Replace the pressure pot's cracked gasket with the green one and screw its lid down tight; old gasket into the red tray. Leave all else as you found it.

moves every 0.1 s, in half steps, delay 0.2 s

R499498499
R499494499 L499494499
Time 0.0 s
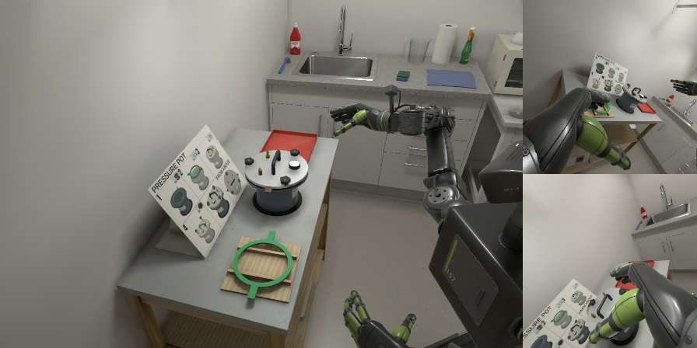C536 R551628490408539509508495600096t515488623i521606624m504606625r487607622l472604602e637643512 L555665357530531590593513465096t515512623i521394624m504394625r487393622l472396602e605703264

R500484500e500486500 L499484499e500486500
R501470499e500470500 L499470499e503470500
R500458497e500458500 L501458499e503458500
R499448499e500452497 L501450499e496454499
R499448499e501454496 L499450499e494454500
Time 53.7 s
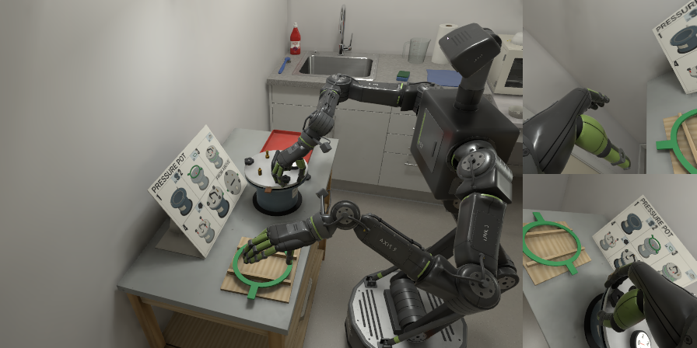C536 R515681491500600500402500479044t514518624i524574625m507580626r490540566l479539560e567633569 L498672399457590496590543510096t515512623i521394624m504394625r487393622l472396602e603662366

Ri500502500m499500500
Ri500501500m500503500
hold
R502498502
R503496504500510500500t500510500i500490500m500489500
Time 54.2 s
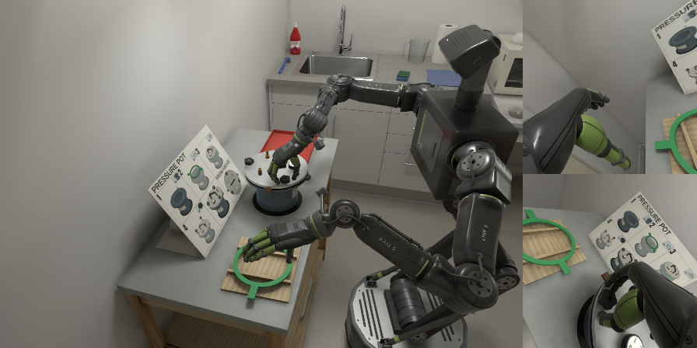C536 R512681494500600500402500479043t515517624i524576625m506576625r490540566l479539560e567634570 L497672400457590495590543510096t515512623i521394624m504394625r487393622l472396602e603663366

R502494502500532500500t501503500i500499500m500499500
R504494499500536502500t501508499i500496499m500497499r500500498l500500499
R504496497500520502500t500499500i500495500m500501500r499500500l500501500
Rt500498500i500496500m501500500l500500501
R503498504i500497501m500501501r500500501l500500501
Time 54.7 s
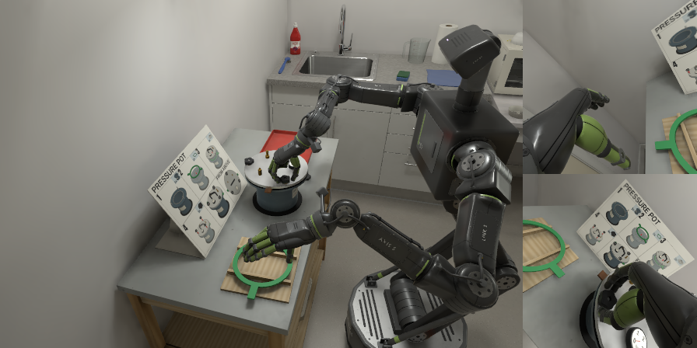C536 R512680493500600500400500498034t515524624i524572625m506573625r490540565l479539559e566633567 L497672400457590495590543510096t515512623i521394624m504394625r487393622l472396602e603663367

R505498503500492498500t500503500i499500500m500499500
R505496503500474498500t501510499i499497499m500495499r500501498l500500498
R502494502500460500500t501516497i499493498m500492498r500500497l501500497
R502494502500456500500t501513497m500493498
R502492502498456500500t500511498r500500497l501501497e509504525
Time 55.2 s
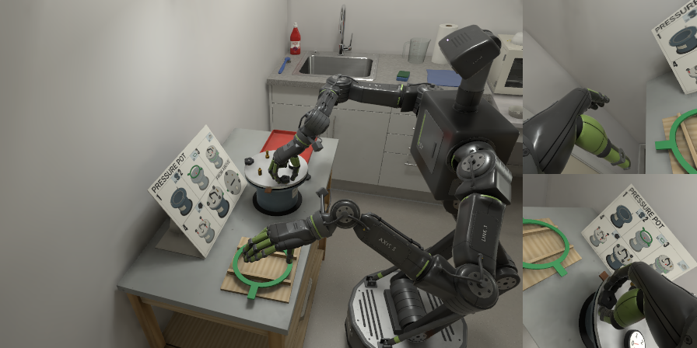C536 R512680493500600500401500486031t516525624i523569625m506572625r490541565l479539559e566634568 L497672400457590495590543510096t515512623i521394624m504394625r487393622l472396602e603663366

R502490502498456500500t499512497m500492498r500500497e508500521
R500490502498466502500t498514497i499494499l500500498
R501492504498484502500t498515496m500492498r500500497l500500498
Rl500500498
R501496504500500500500r500501497l500501498
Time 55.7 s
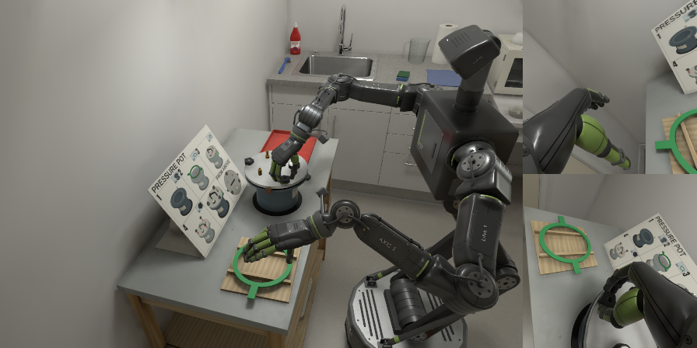C536 R512679493500600500412500452027t517526624i523566625m506570625r490540561l479540555e568635574 L497672400457590495590543510096t515512623i521394624m504394625r487393622l472396602e603663366

Rm500492497r500501497l500501498
hold
R500486502
R502462502r499501499l500501499
R507468484500502500500
